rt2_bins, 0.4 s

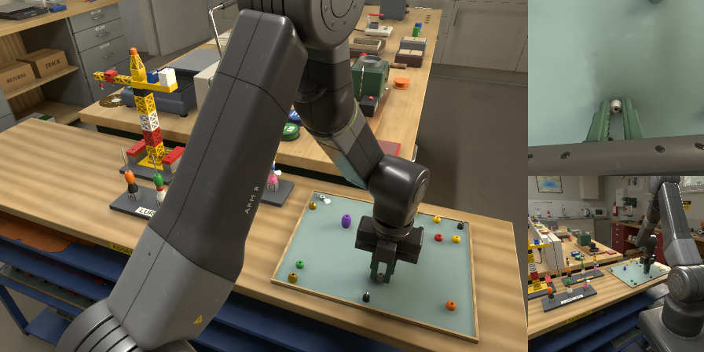R 515 -125 24, 0 0 -100, 24 -97 0, 15. Base. Camera -19 -256 624, 64 50 -58, 60 -80 -3

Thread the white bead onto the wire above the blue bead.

0 121 169 158 128 128 128 231 128 128 128
